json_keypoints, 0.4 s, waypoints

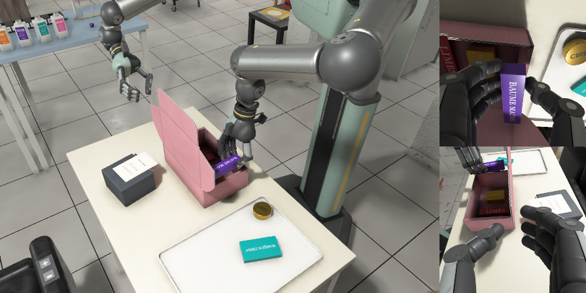R 653 -80 219, -22 84 -50, 97 25 0, 21, tips 0 -21 145, 23 19 146, 0 19 146, -23 19 146. L 448 214 120, 18 5 -98, -27 96 0, 27, tips 0 23 145, 23 -21 146, 0 -21 146, -23 -19 147. Base. Camera 735 884 805, -26 -71 -66, -94 34 0
{"right": {"points": [679.2, -180.3, 279.4, 632.6, -85.1, 219.5, 672.7, -74.6, 219.4], "thumb": [0.0, -20.5, 144.9], "index": [23.0, 18.7, 146.4], "middle": [0.0, 18.6, 146.4], "ring": [-23.0, 18.6, 146.4]}, "left": {"points": [425.9, 207.7, 238.1, 441.7, 236.8, 120.4, 454.4, 191.8, 120.2], "thumb": [0.0, 23.1, 144.7], "index": [23.0, -21.5, 146.1], "middle": [0.0, -21.3, 145.9], "ring": [-23.0, -18.8, 147.4]}, "base": [0.0, 0.0, 0.000]}

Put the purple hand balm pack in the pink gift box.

{"right": {"points": [677.8, -180.2, 280.5, 631.1, -85.1, 220.4, 671.3, -74.5, 220.3], "thumb": [0.0, -19.7, 144.4], "index": [23.0, 18.9, 147.0], "middle": [0.0, 18.9, 147.0], "ring": [-23.0, 18.9, 147.0]}, "left": {"points": [476.0, 69.8, 234.2, 494.9, 90.9, 116.5, 502.5, 60.3, 116.5], "thumb": [0.0, 16.7, 143.4], "index": [23.0, -20.3, 146.0], "middle": [0.0, -19.8, 145.0], "ring": [-23.0, -11.9, 145.5]}, "base": [-0.2, 0.1, 0.000]}
